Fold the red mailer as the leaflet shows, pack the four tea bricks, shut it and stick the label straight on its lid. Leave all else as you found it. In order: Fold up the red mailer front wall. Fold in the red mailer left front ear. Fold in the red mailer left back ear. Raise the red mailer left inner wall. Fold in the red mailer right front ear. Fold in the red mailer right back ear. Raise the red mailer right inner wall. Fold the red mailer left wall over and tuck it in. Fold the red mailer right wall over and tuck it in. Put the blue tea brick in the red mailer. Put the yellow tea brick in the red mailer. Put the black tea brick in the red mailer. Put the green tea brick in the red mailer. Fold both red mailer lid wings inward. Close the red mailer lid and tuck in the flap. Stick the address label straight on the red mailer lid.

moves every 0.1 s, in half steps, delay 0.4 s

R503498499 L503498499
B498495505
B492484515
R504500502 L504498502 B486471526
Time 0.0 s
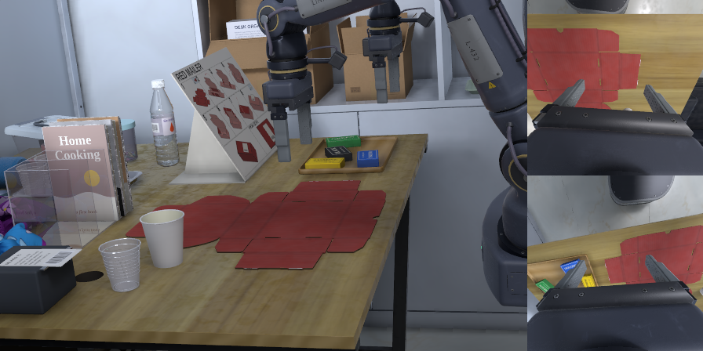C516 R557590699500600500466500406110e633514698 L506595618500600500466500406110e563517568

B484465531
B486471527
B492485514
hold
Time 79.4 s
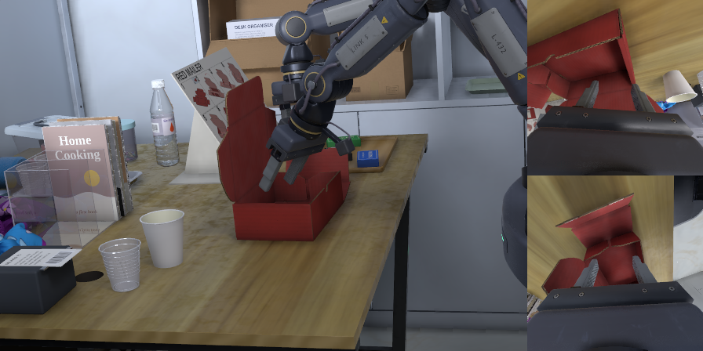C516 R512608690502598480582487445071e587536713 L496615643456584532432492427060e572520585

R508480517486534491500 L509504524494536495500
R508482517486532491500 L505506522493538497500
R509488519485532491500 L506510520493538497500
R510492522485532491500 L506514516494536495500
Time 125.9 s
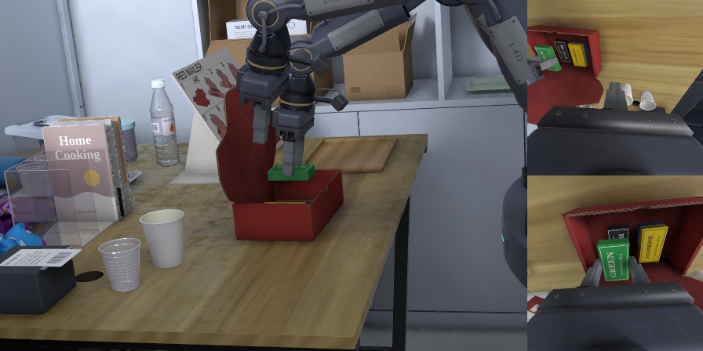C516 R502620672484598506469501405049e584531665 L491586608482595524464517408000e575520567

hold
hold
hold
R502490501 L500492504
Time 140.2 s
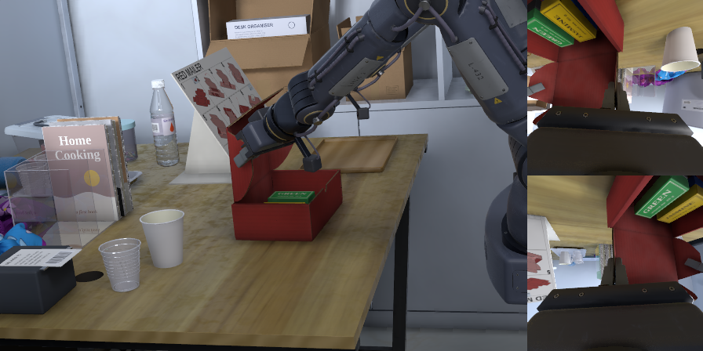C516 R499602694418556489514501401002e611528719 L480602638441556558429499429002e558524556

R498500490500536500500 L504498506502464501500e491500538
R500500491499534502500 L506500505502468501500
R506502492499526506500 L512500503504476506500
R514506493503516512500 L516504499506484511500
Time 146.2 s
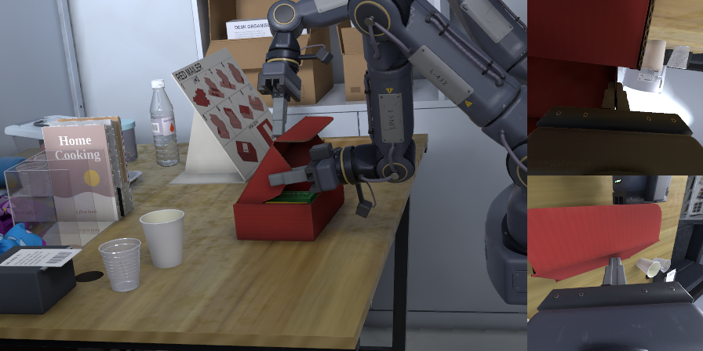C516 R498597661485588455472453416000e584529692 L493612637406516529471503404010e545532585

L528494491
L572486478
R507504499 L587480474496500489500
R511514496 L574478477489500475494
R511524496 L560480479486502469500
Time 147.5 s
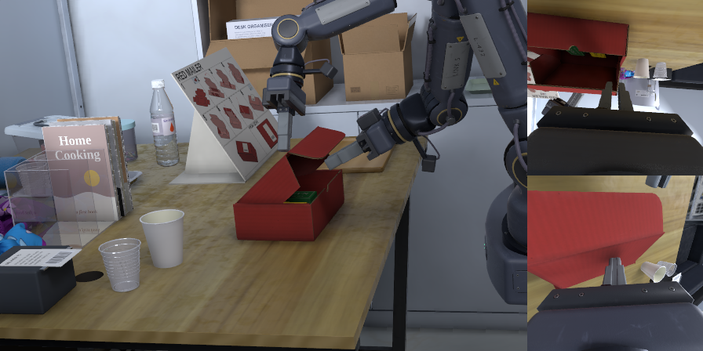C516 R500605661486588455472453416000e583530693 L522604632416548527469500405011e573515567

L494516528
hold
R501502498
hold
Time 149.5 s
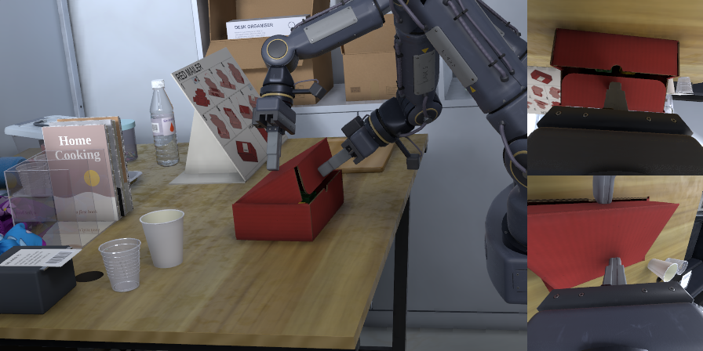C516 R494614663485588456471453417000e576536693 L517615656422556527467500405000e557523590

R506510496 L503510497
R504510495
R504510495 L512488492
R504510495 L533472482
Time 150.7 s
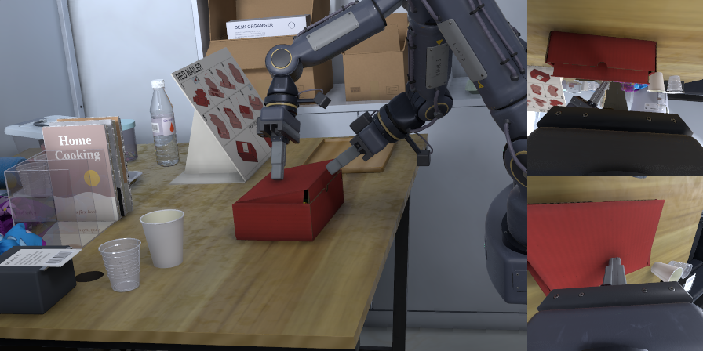C516 R495619662485588455471453417000e576536693 L521612647422557527467500406000e564518579

hold
hold
hold
hold
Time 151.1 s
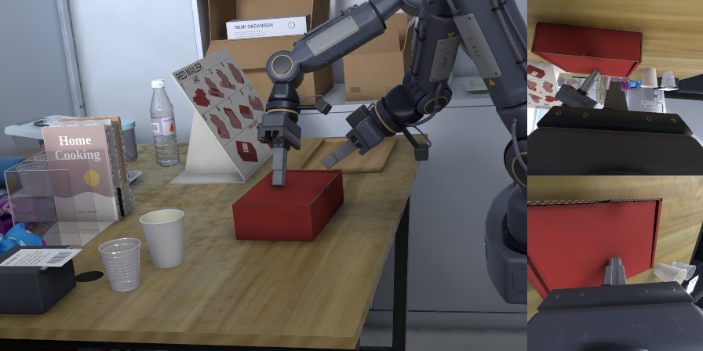C516 R496622662485588455471453417000e575537694 L519607639423557527467500406000e569516571

hold
L502498501
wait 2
R501502498 L496496494500498500534
R505474504 L479488464505496498500
R506444511502498501500 L461480431513494495500
R505446513503486508500 L457474416522490490500
R507472514505472513500 L456474418528486487500
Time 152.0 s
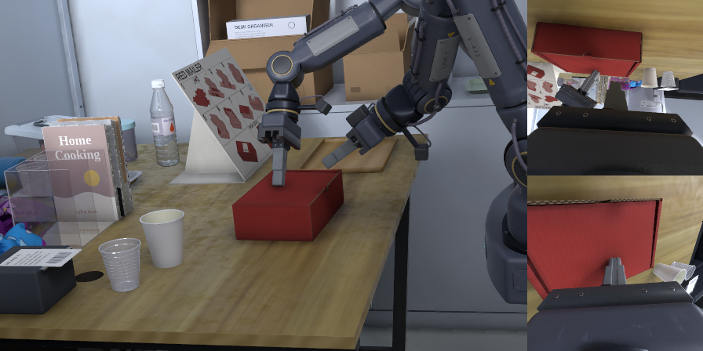C516 R496622662485588455471453417000e575537694 L519607639422557527467500405000e569516571

R506490516506466516500 L452478427528484487500
R504490515508466517500 L444482430530484487500
R504488515508466517500 L436488439533484487500
R505488513506468516500 L429496449530484487500
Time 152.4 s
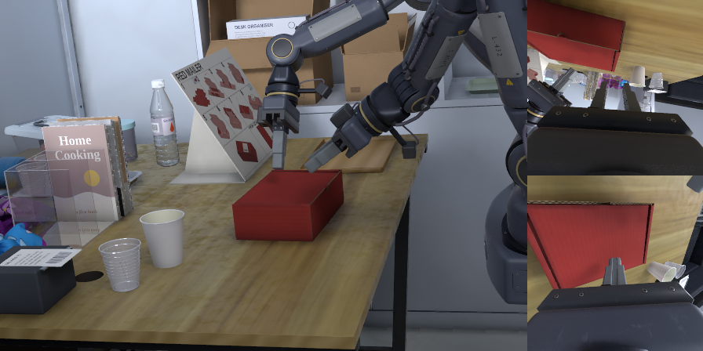C516 R496614664485588456476453415000e578534694 L511604627423558529472511404028e577514559

R505490513507468514500 L421502457528484487500
R505490513508466515500 L418506462530484487500
R504490515508466517500 L418506464530484487500
R507490514506466516500 L415506465531482486500
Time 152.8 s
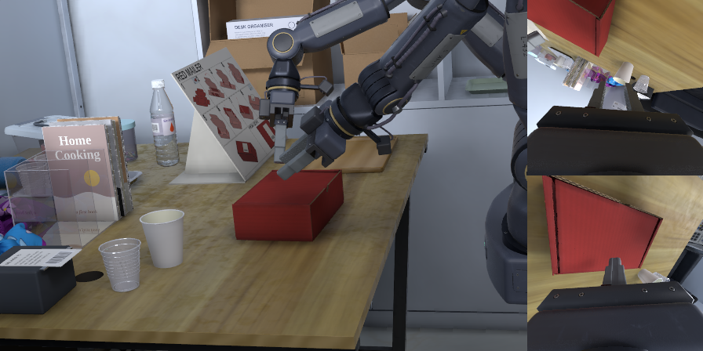C516 R497611668485589457508457410000e580534697 L497600611426558534488538408034e585514551

R506490516506466516500 L414504467530482487500
R504488515506468516500 L417504466532484488500
R504488515508468517500 L417504466532484488500
R507488514508466517500 L415506465532484488500
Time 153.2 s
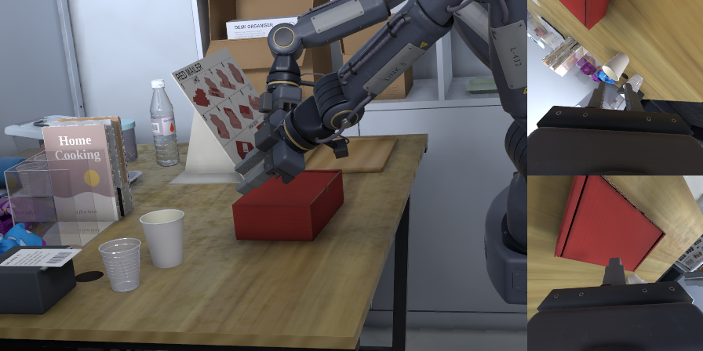C516 R498609671486590458535465413000e581534700 L478601602428558538504558418034e575518548

R507490514508466515500 L416506468530484487500
R506490516507466514500e503500503 L413506464530484487500
R504490515506466516500 L414504467530484487500e446542508
R504490515508466517500 L415504465530484487500
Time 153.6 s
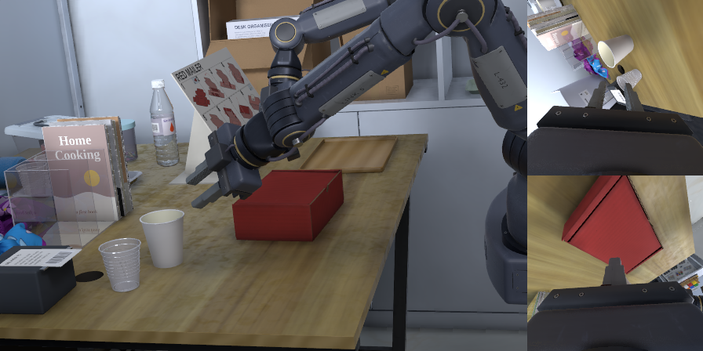C516 R498607674485590459560475424000e583534703 L460603595429556542519574436034e562527541

R506490516508466517500 L414502467532484488500
R506488516506466516500 L415504465532482488500
R506490516506468516500 L415506465530482487500
R505490513507470514500 L419504469527484488500
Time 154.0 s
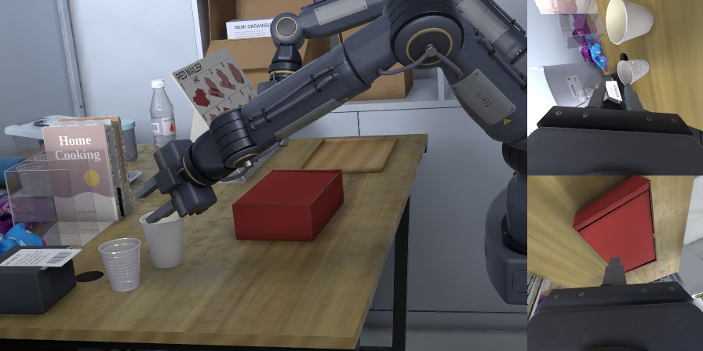C516 R499605677485590460580487441000e584534704 L440605587429553546534584457034e551537539

R503494508505480509500 L453500483516490494500
L487496494
R504498500 L503494499502500501500
hold
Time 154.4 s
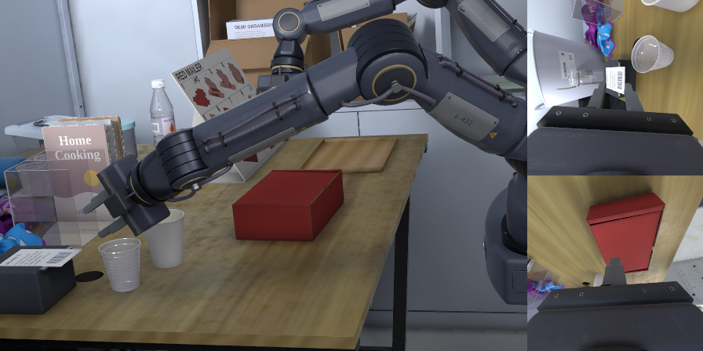C516 R500603681484591461593500462000e586534707 L421606579428549549547587482034e538548543

hold
L495530502502500510500
L487560505504500520500
L474562512505500522500
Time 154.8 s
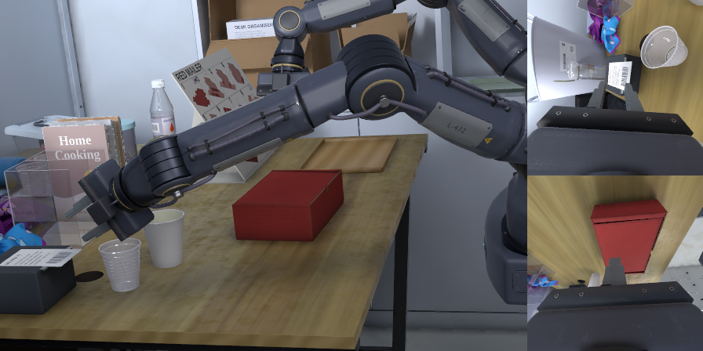C516 R500603681484591461595503468000e586534708 L417606578428548550549587488034e534553545

L463544523505500522500
L462528524502500514500
L471514520
L484502515
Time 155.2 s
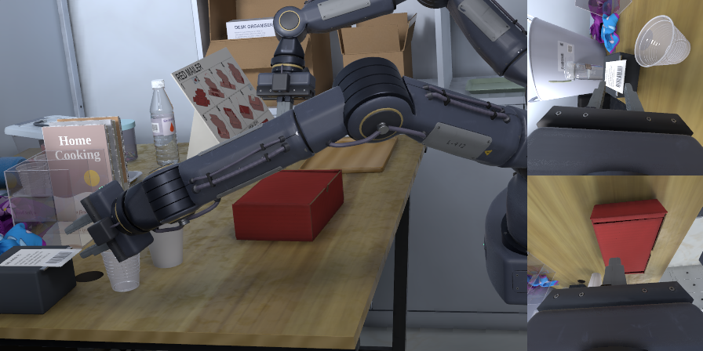C516 R500603681484591461595503468000e586534708 L415615578424540551541591490034e533560540

L497500507
hold
L502498501502500501466
hold
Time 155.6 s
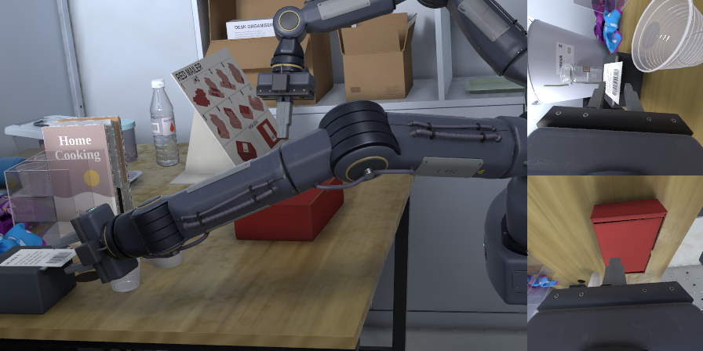C516 R500603681484591461595503468000e586534707 L407620583421533552533594491034e527574541

hold
hold
hold
hold
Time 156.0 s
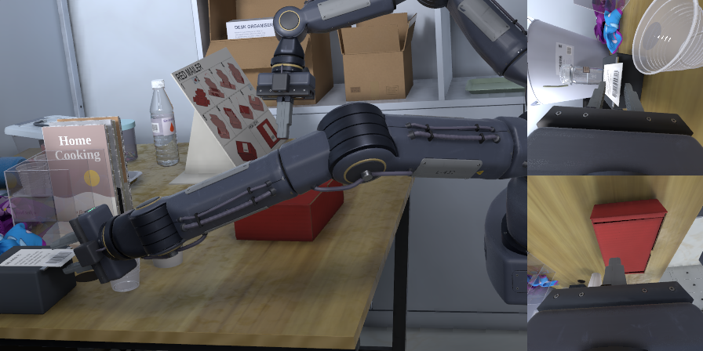C516 R500603681484591461595503468000e586534707 L407621583421532552533594492034e526575542

L504506500
hold
hold
R502498501 L504488500
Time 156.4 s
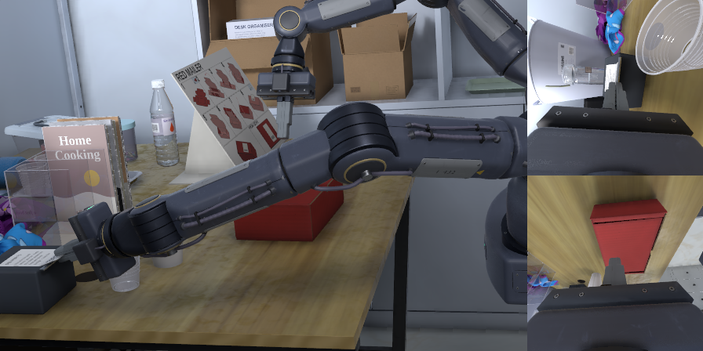C516 R500603681484591461595503468000e586534708 L406619583421532552532594492000e526575542

L504466500
L507428503
L514400509
L525390514
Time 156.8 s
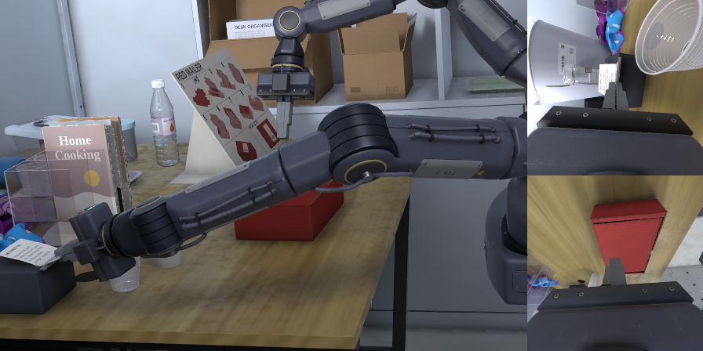C516 R500603681484591461595503468000e586534708 L406620583421531552532594492000e527575542

L538402522
L563436531
L586466542500502500500
L597488547
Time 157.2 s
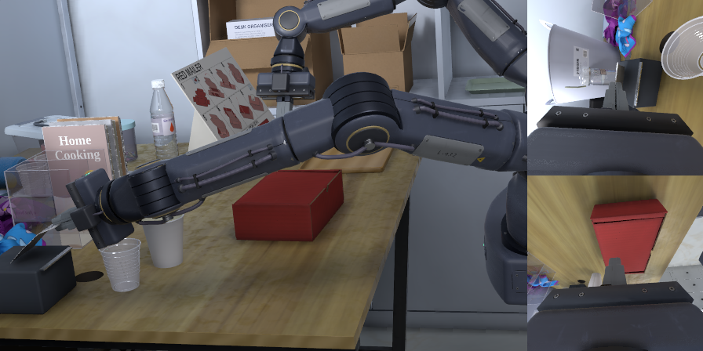C516 R500603681484591461595503468000e586534708 L408603584421532552533594492000e529565544

L603496550500504500500
L603500550
L603502550
L601502549500504500500
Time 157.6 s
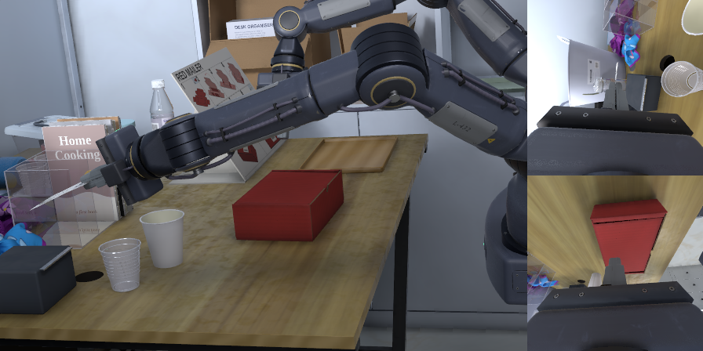C516 R500603681484591461595503468000e586534707 L423592592421532552533594492000e539549540

L603500550
L601498549
L603498550500502500500
L601498549500504500500
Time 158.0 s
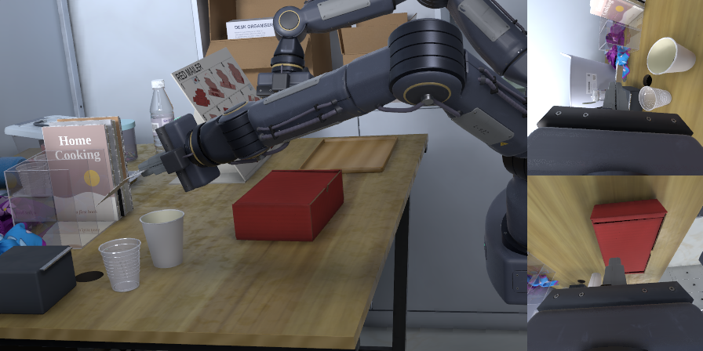C516 R500603681484591461595503468000e586534708 L445592603422532554533594491000e549547528

L601500549
L599500548
L598500550500502500500
L594504559500504500500e474506519
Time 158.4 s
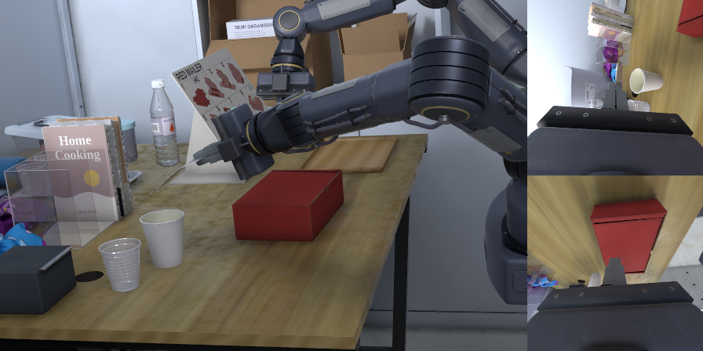C516 R500603681484591461595503468000e586534708 L464592612423533555533594490000e555552519

L583510569
L567520584
L550528592500502500500
L541532596e408540598
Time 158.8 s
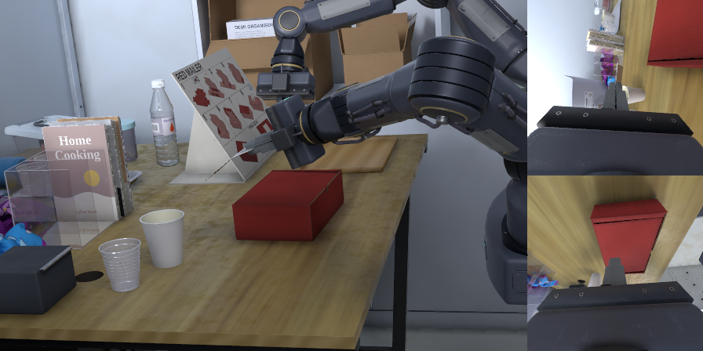C516 R500603681484591461595503468000e586534708 L486592622424533556532594490000e555552519

L538532599500502500500e416544611
L536532598e429540619
L535530591e446536616
L520518556
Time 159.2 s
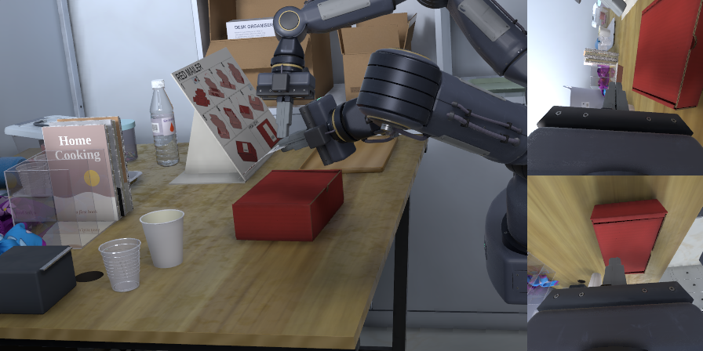C516 R500603681484591461595503468000e586534707 L501597642425532557532594489000e541556531

L509506519
hold
hold
R486508474 L501508498500502500500
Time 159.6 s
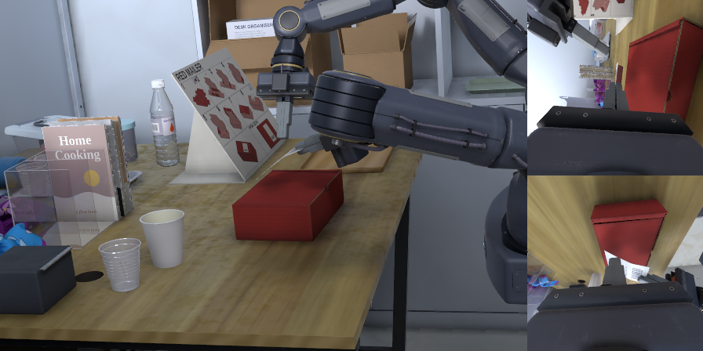C516 R500603681484591461595503468000e586534707 L508604663425533558532594489000e525565556

R472520447 L501518498
R466532440 L499522497
R473538450 L503522499
R482552467 L510526498
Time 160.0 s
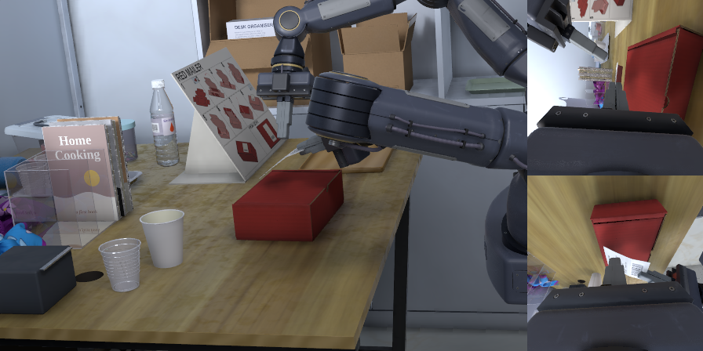C516 R500603681484591461595503468000e586534707 L508605664425532558532594489000e524566560

R494560484 L518532495
R500540496 L518536495
R502514501 L513536495
R502518501 L508522497
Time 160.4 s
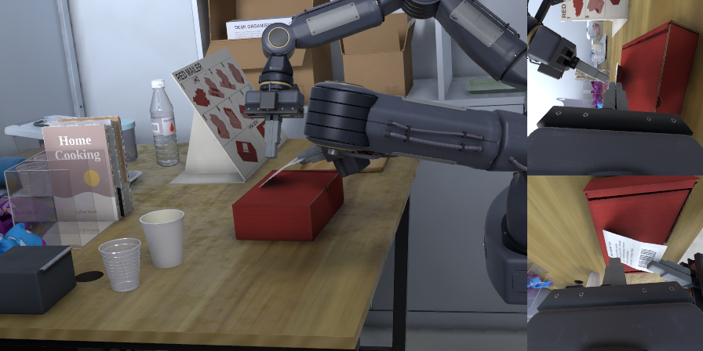C516 R493611669484591461595503468000e578538703 L508610663425532558532594489000e523569560

R503530499
R502524501
L502498501500500500510
hold
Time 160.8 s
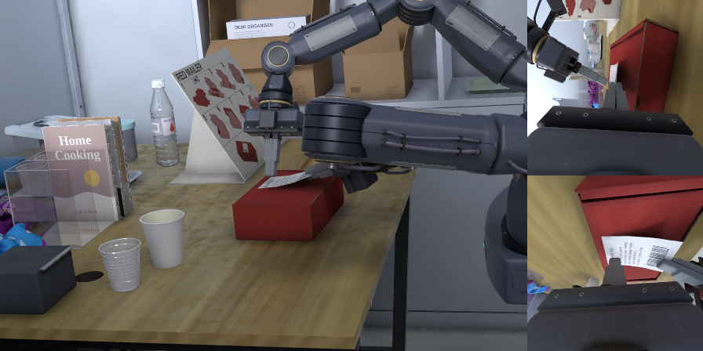C516 R492619668484591461595503468000e576541703 L511618662426533558532594489000e521574562

hold
L502496501
L504496500
L513496495
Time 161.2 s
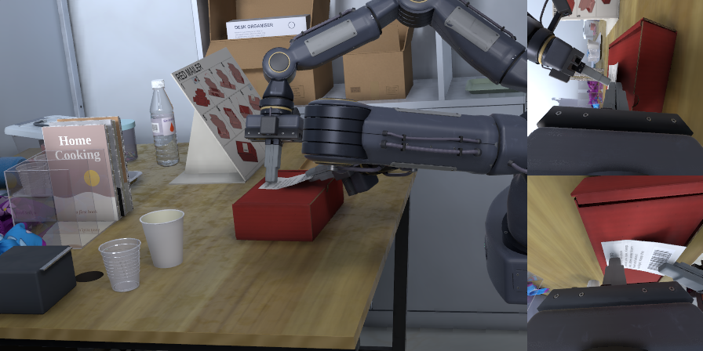C516 R492621668484591461595503468000e575542703 L511618662425532558532594489000e521575562

R502508501 L524494491e499504502
R503498499 L529492489
R508488497 L530492483
R528486491 L525482456
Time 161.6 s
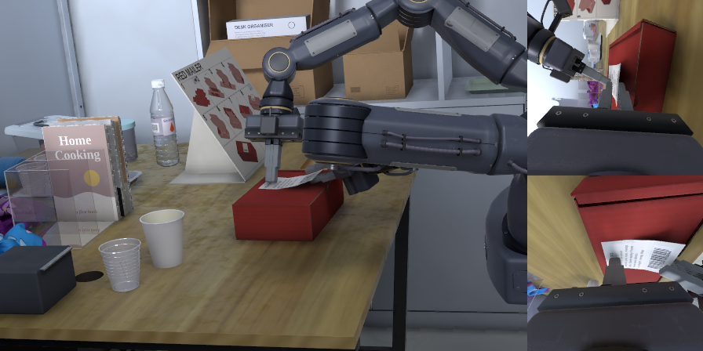C516 R492621668484591461595503468000e575543703 L512618662425533558532594489010e521575563

R542492484 L516472428500500500530
R535506487 L498466415e542460391
R515520496 L480468416e559460377
R504518500 L468468417e578456375
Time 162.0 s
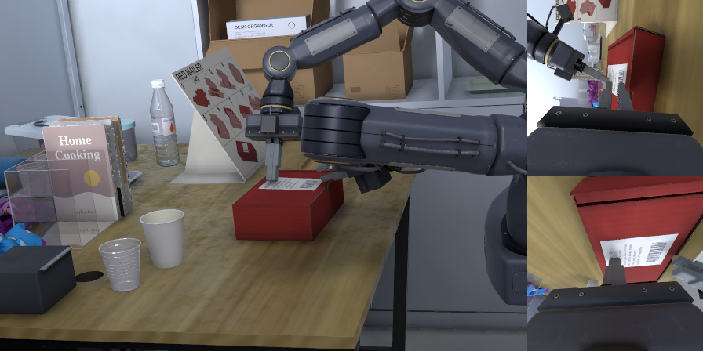C516 R493620668484591461595503468000e575542703 L518616659426533558533594489010e521575563

R503508499 L465468418
R504498500 L464468421
R510488498 L465470424
R527486490 L480480453
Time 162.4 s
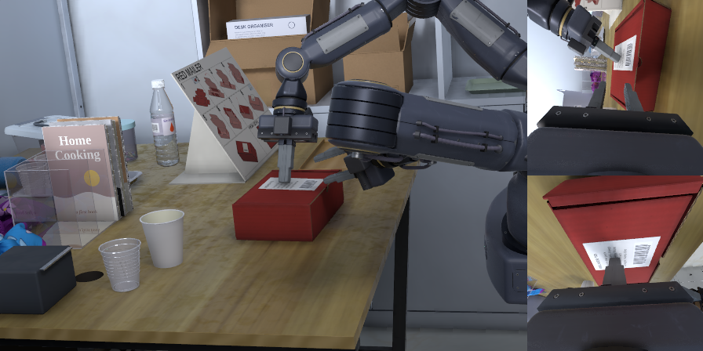C516 R499622666484591461595503468000e579538704 L516609641426533558533594489040e529566542

R542492486 L496492485
R533508491
R515520496
R504516500
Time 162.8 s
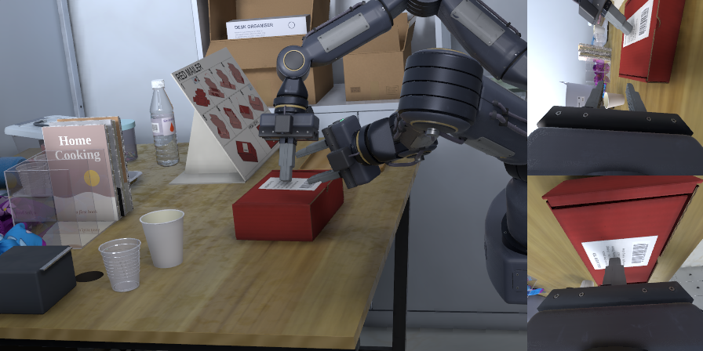C516 R500620665484591461595503468000e580538704 L508603624426533558533594489040e552555519

hold
R504498500
R510488498
R527486490
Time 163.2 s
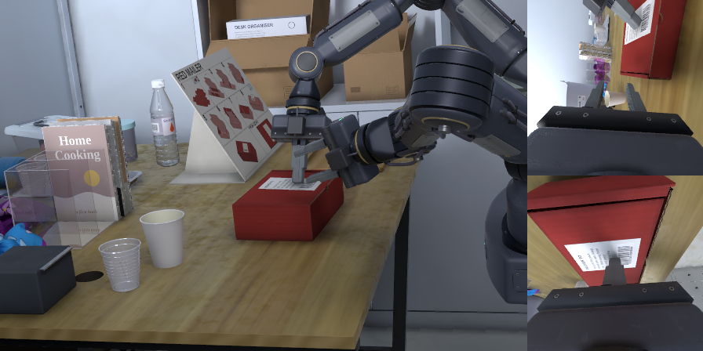C516 R505622663484591461595503468000e583535704 L508603624426533558532594489040e555554517

R542492486 L503496499
R534508489
R515520496
R504518500
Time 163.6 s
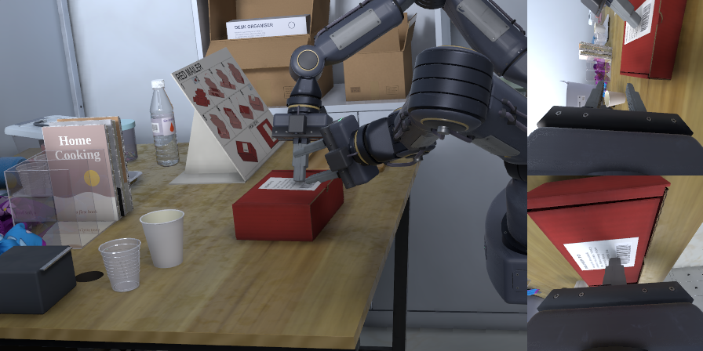C516 R507621663484591461595503468000e584534704 L508603624426533558533594489040e555555517

hold
hold
R508470521
R513434543500500500540
